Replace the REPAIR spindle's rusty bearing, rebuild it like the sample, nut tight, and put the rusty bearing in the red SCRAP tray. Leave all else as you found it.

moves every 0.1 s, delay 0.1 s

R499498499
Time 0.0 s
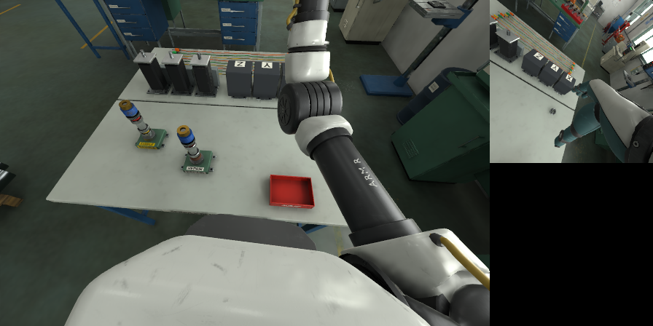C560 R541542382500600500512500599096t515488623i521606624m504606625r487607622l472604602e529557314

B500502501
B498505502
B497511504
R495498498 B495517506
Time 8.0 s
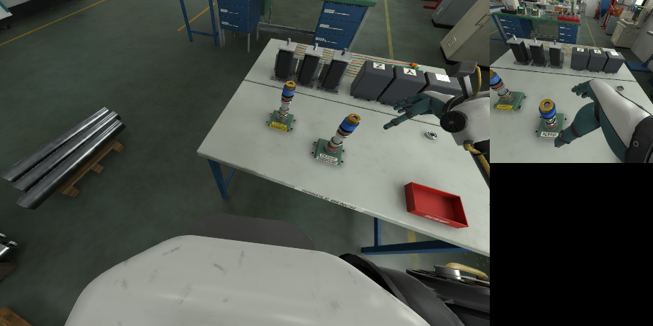C560 R618595349460587530560500580096t515488623i521606624m504606625r487607622l472604602e621580237

hold
hold
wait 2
R498497501
hold
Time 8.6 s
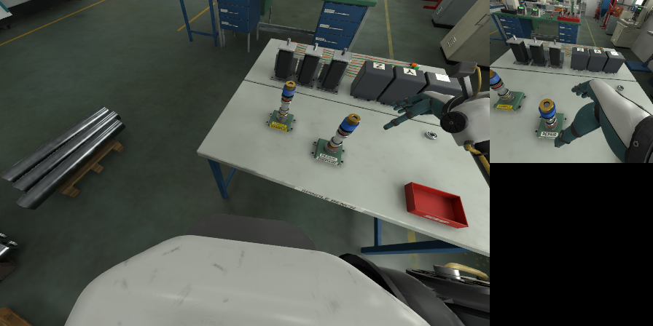C560 R618595349460587530560500580096t515488623i521606624m504606625r487607622l472604602e621579237

R498497501
R498498500
hold
hold
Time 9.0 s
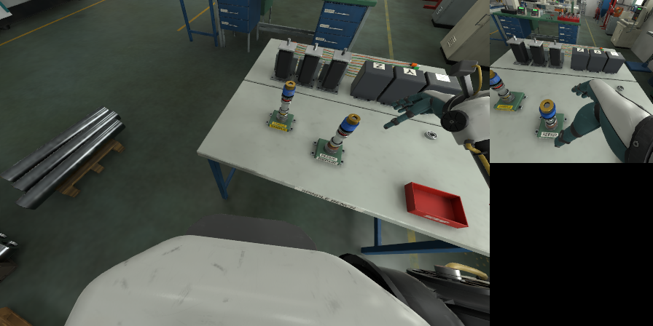C560 R618594349460587530560500580096t515488623i521606624m504606625r487607622l472604602e620580238

hold
Ri501500500r500494501l500499500
Ri502500500m501500500r500467498l502482507
Rm502500500r502438474l505451500
Ri502500500m502500500r502443453l507437475
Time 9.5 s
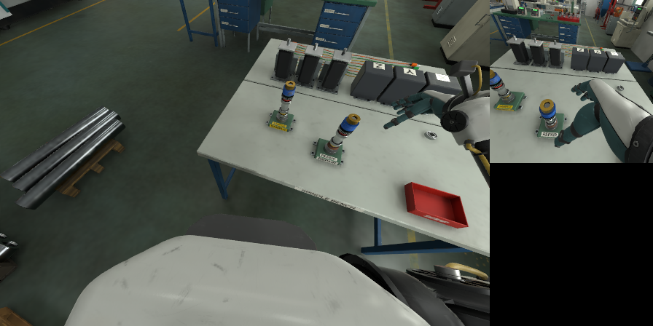C560 R618594349460587530560500580096t515488623i522605624m504606625r487587622l473595606e621580237

Rr503467451l505454453
Rr502492470l504481460
Rr500499490l500499479
Rl501500496
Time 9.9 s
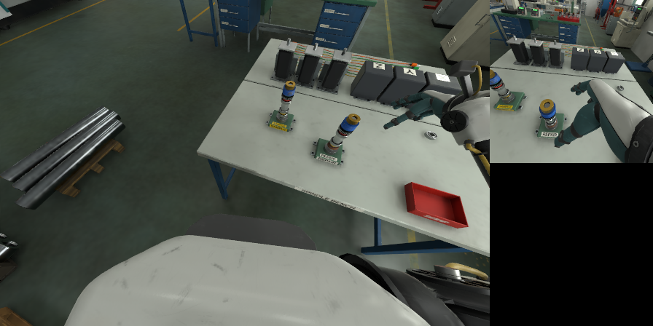C560 R618594349460587530560500580096t515488623i524605624m506606625r490540571l479538565e621580237

R497500502499501499500t500510501i500486501m500489500r500501496l500501496
R494501505498504497500t500512501i500485501m500488500
R491503509496508494500t500512501i500487500m500488500
R488505512493510492500t500511500i500496500m500489500r500500499
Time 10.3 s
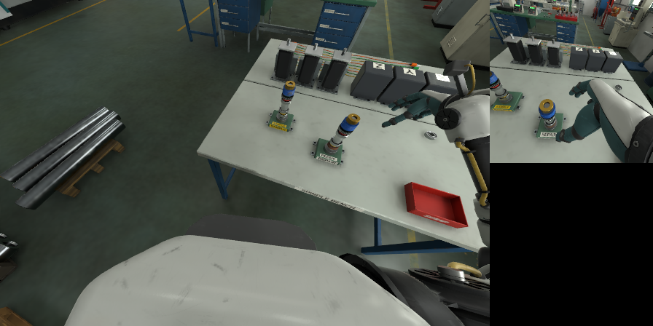C560 R617595350463588530563500578082t515498624i524592626m506596625r490541567l478539560e618585241

R485506514492512491500t500506500i500496500m500495500
R484507515490513491500t500505500m500495500
R483507516489514490500t500504500i500497500
R483508516488515490500t501515500i499493500m500493499r500500497l501500498
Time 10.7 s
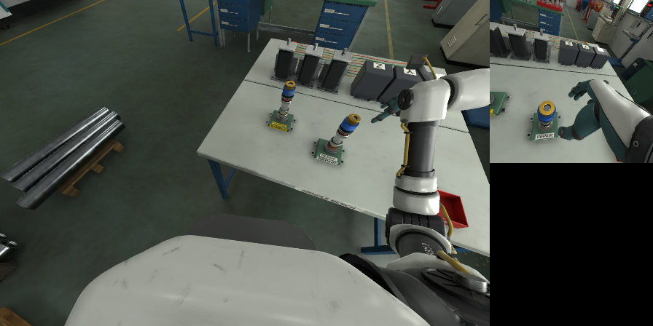C560 R613598355478595524574500567068t515505624i524587625m506589625r490540566l478539560e597605264

R482509516488515490500t500505500i500497500m500498500r500500499l501500500
R483509515487515491500t500498500i500501500
R484508515487515492500r500500501l500500501
R487506514488513493500m500502500r500500501
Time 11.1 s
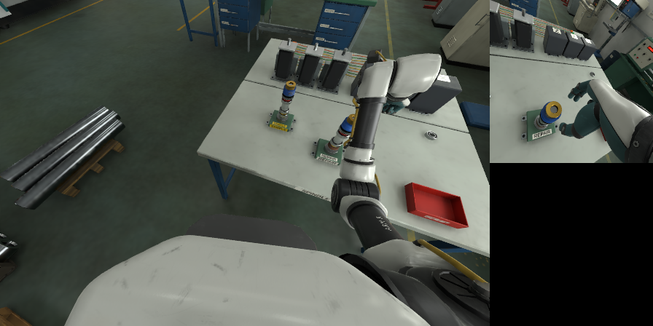C560 R607602361493599511587501550060t515510625i524585626m506586625r490540565l479539559e571608285

R490505511491509494500
R493502506495505496500
R496500501498502498500
hold
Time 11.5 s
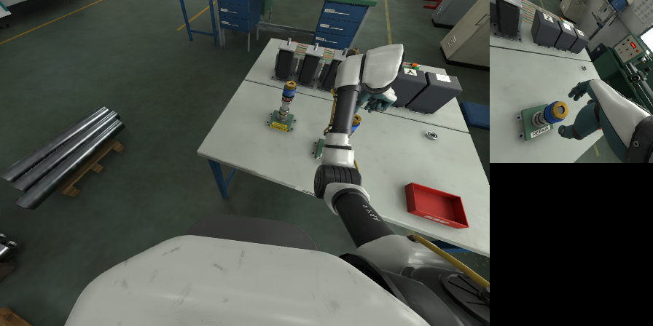C560 R604604365500600500592500540065t515507624i524587626m506587625r490540566l479539559e560603293

hold
hold
hold
hold
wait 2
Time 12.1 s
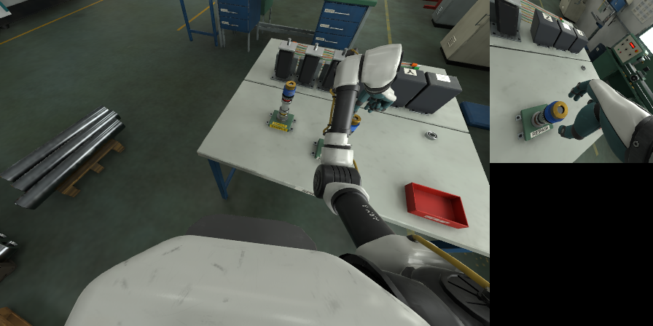C560 R604605365500600500592500540065t515507624i524587626m506587625r490540566l479539559e560603294

R500503500
R501508503
R502516504
R502520504t500506500i500495500m500494500
R501520502t500512500i500488500m500488500
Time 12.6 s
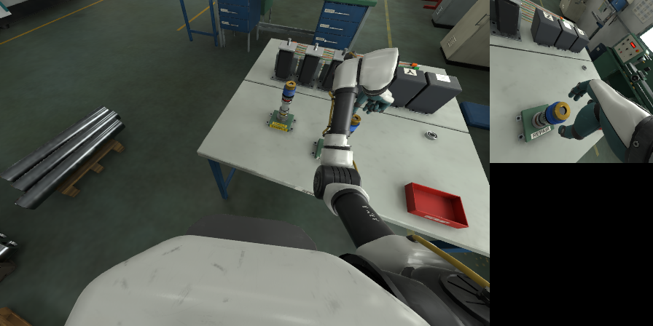C560 R605608366500600500592500540065t515507624i524587625m506587625r490540566l479539559e560604293

R500514500t500512500m500488500
R499506499t500511500i500488500m500488500
Rt500510500i500488500m500488500
Rt500506500i500498500m500495500
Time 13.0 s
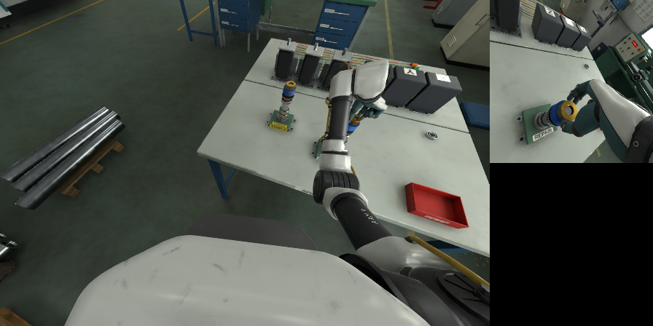C560 R606615367500600500592500540041t515519625i524575626m506575625r490540566l479539559e560606291

Rt501512497i499493498m500494497r500500499l500500499
Rt502529491i498486496m500488494r500500497l500500497
Rt504540484i497479494m500481492l501500497
Rr500500497
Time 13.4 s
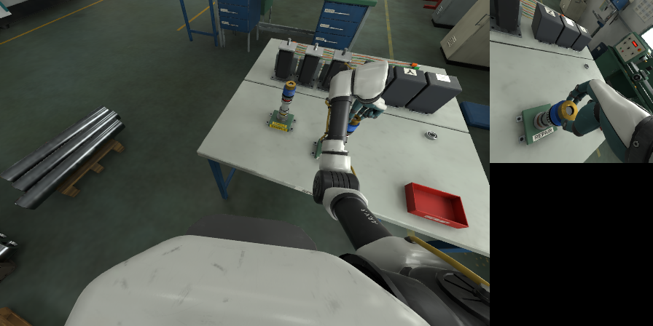C560 R605615367500600500592500540036t515522624i524572625m506572625r490540564l479539558e560606291

R499498499500497500500t504540484i497477493m499478492r500500497l501501498
R499497499500490500500i497476493l501500498
R499497499500484500500r500500497l500500498
R499498499500481500500m501479492r500500497l500500498
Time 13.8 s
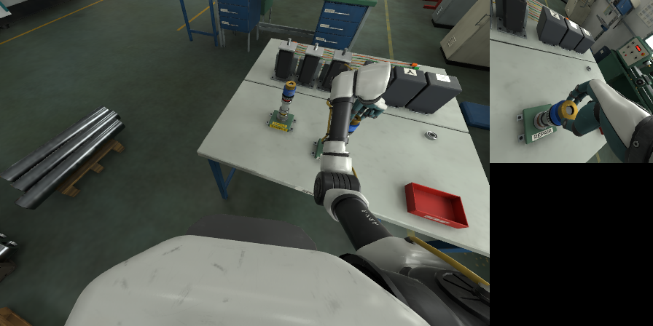C560 R606615367500600500588500547034t517522624i523572625m504571625r490540561l479540555e560607290

R498498500500479500500
R498497500500476500500t498540483m501481493r500501497l500501498
R497498501501472500500
R497498501501468500500t494540484l500501498
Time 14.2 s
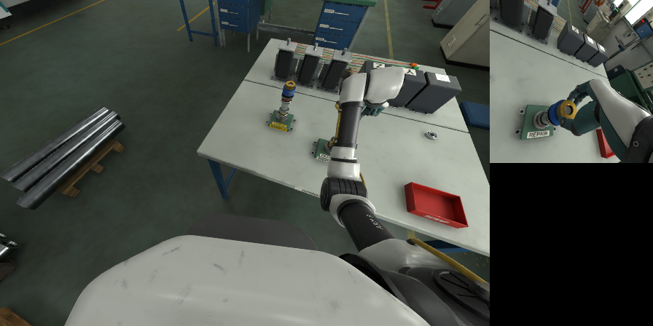C560 R606615367500600499571500571034t523522624i523572626m504570625r490541558l479540553e564609287

R497497500500462501500
R497498500500455501500t494540483m502481492r499501499l500501499
R498498499500449500500
R499498499500444500500
